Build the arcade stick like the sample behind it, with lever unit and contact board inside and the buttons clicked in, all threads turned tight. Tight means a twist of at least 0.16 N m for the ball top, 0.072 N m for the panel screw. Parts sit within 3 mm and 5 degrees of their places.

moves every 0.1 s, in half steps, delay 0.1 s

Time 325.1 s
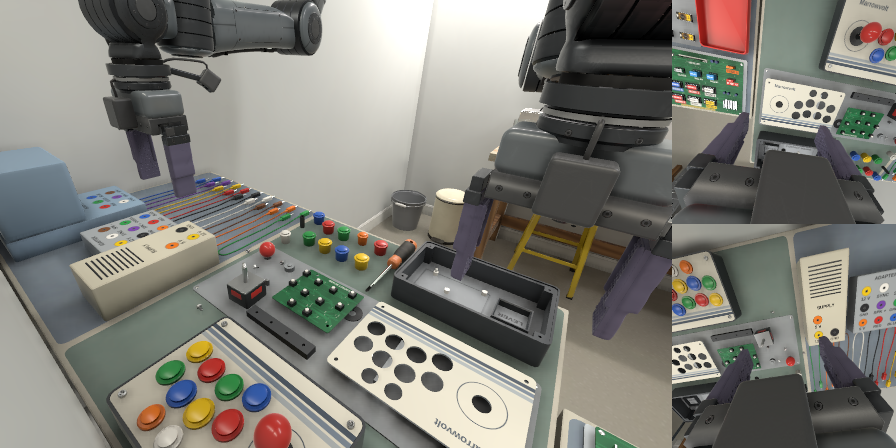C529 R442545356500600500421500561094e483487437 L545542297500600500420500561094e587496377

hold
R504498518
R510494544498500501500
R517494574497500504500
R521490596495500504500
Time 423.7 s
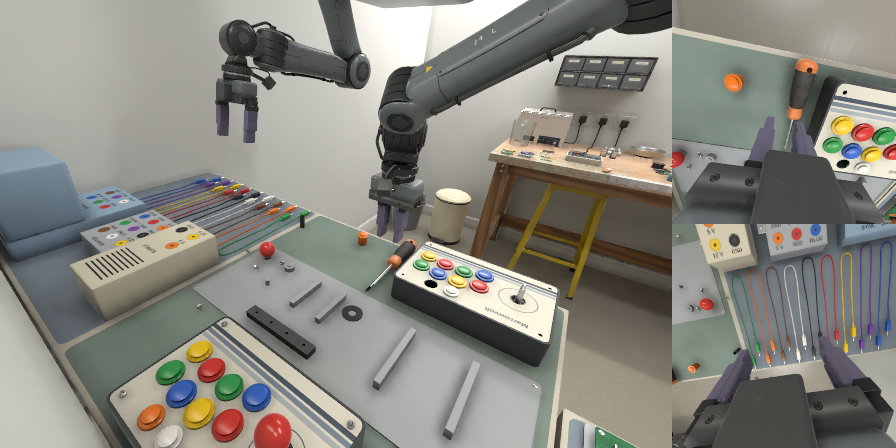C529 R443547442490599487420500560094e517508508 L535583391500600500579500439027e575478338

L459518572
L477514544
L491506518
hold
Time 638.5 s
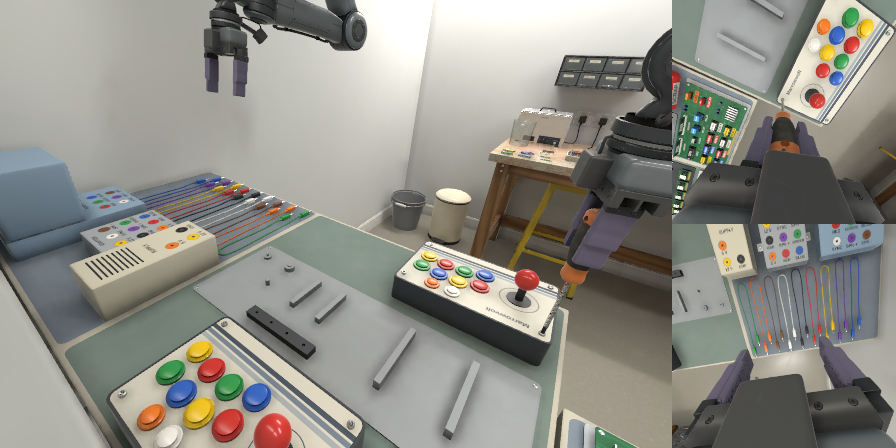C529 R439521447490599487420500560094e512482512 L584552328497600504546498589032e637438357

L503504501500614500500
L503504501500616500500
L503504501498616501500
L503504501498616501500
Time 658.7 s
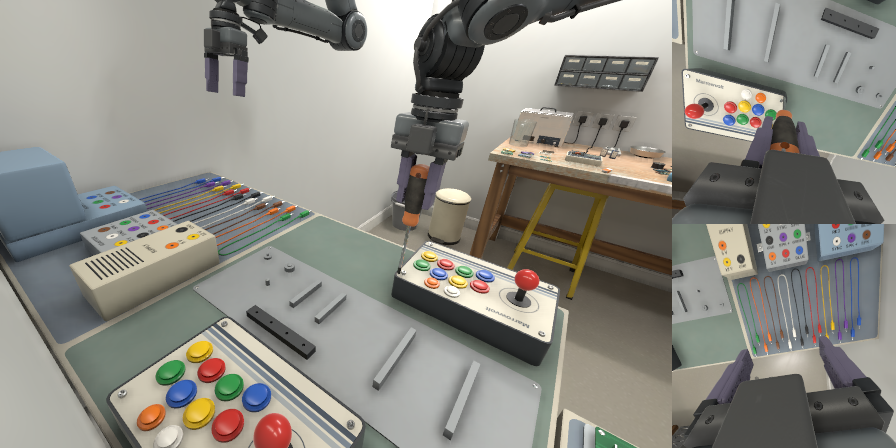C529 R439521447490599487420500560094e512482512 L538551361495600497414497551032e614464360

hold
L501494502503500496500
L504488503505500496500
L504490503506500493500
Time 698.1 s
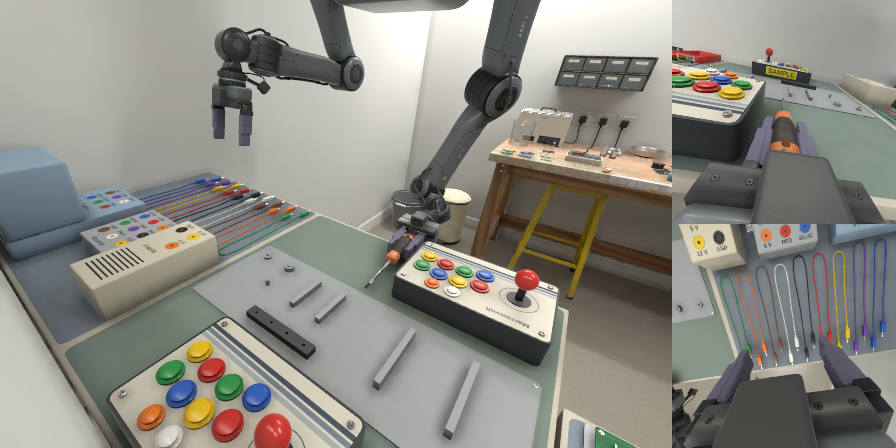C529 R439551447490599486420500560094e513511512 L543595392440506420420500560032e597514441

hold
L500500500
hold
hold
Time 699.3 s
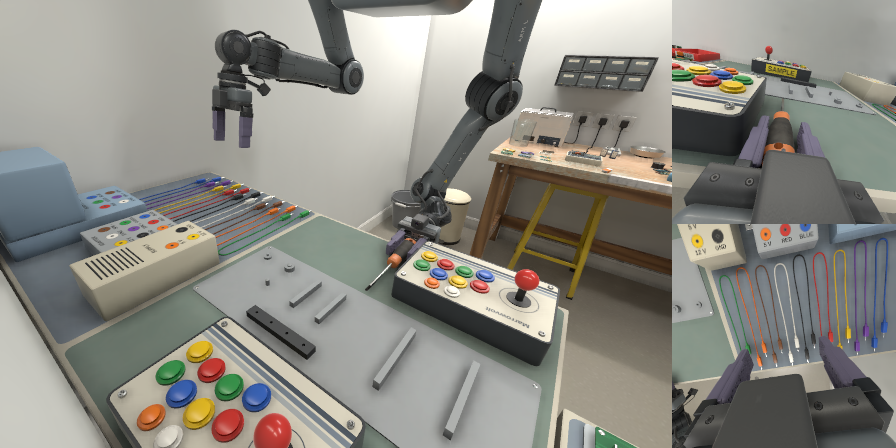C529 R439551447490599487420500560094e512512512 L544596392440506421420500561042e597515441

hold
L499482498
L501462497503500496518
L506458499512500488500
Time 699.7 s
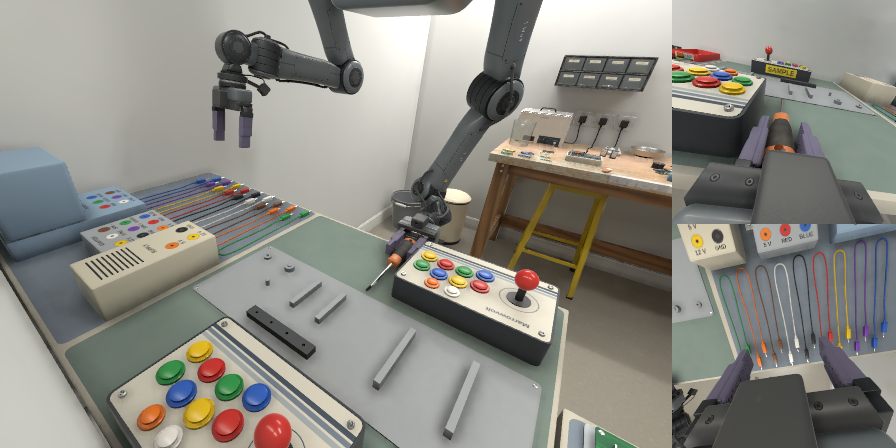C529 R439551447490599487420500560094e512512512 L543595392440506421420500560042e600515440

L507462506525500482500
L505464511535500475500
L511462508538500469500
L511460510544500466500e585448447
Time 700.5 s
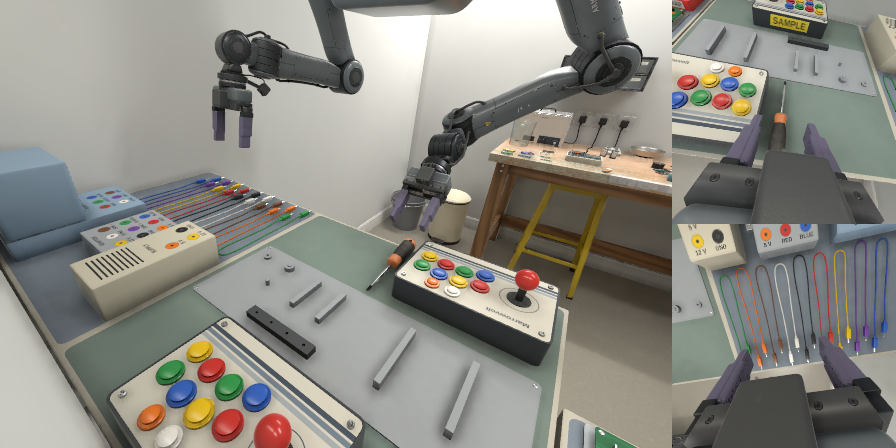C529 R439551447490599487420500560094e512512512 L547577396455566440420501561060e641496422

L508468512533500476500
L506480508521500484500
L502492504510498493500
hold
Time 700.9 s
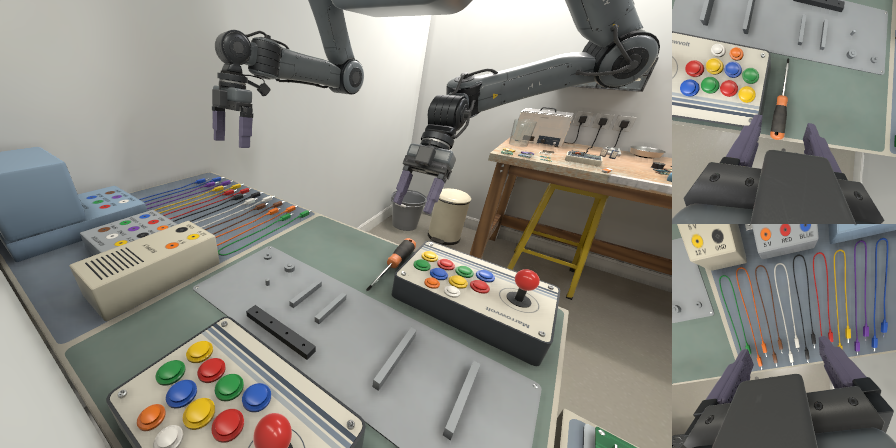C529 R439551447490599487420500560094e512512512 L549570399469586459421500561060e644494420

L500500500
hold
hold
hold
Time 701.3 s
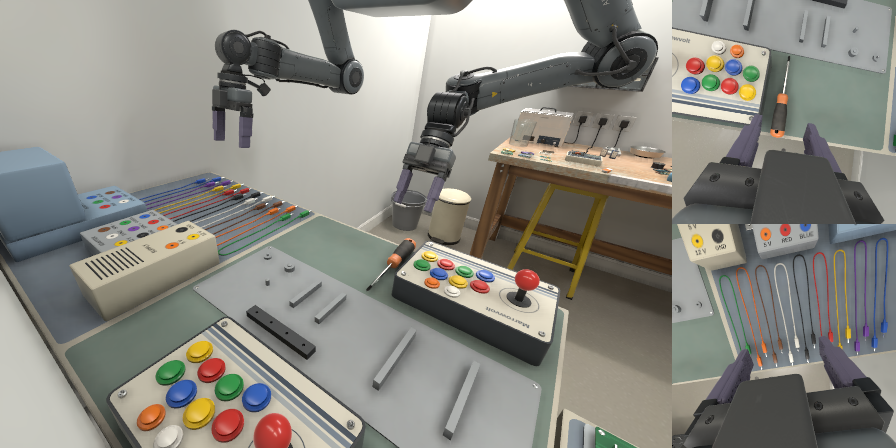C529 R439551447490599487420500560094e512512512 L549570399470587460420500560060e643494421

hold
hold
hold
hold
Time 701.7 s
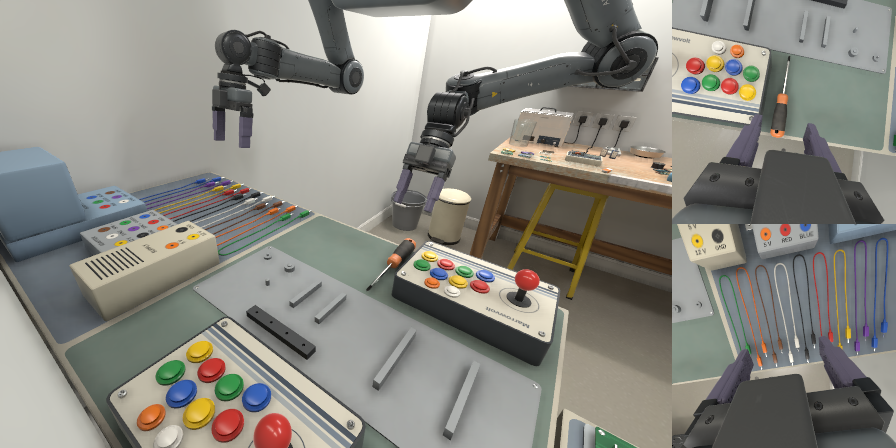C529 R439551447490599487420500560094e512512512 L549570399470587460420500560060e643494421

hold
hold
hold
hold
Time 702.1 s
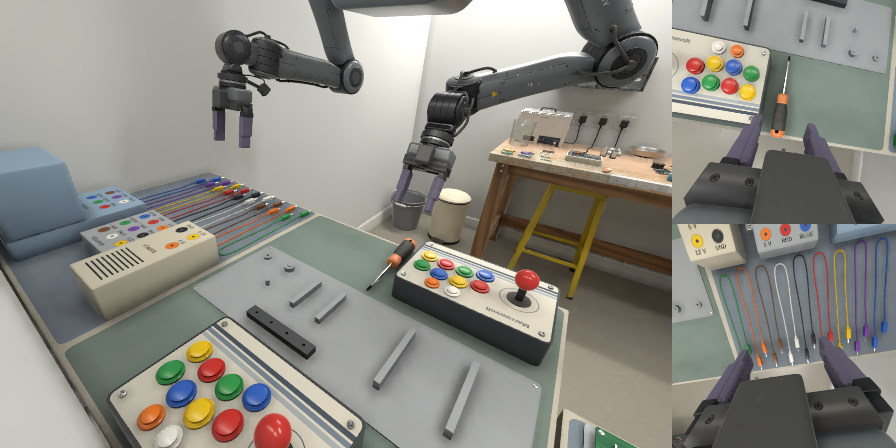C529 R439551447490599487420500560094e512512512 L549570399470587460420500560060e643494421

done
